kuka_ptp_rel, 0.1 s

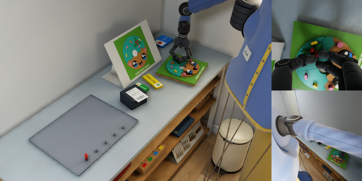R joints 93 127 -121 114 -63 -14 -74, 139 -795 53, 1 -2 -100, -85 53 -2, 2, tips 0 -14 159, 15 13 161, -15 7 159. Torso joints 855. Camera 851 949 1276, -18 -76 -63, -98 22 1

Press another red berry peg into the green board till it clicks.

PTP_REL {A1 0.82, A2 0.07, A3 -0.73, A4 -0.33, A5 -0.03, A6 -0.34, A7 -0.33}
GRIP(0.0)
SET_torso({t1 4.4})
